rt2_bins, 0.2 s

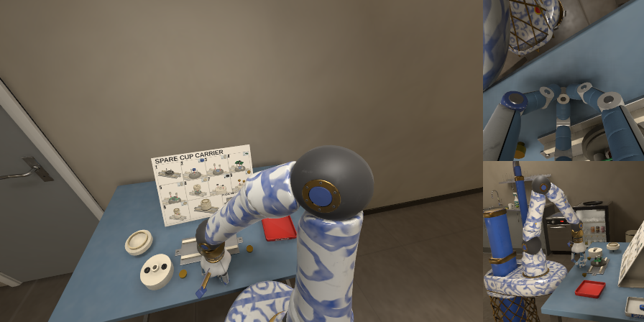R 270 182 17, 0 0 -100, 83 55 0, 9, tips 0 -12 147, 11 6 147, -12 7 146. Base. Camera 26 139 679, 79 -11 -60, -14 -99 0

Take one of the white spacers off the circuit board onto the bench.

0 128 128 128 128 128 128 255 128 126 128 130 129 129 126 129 129 128 128 128
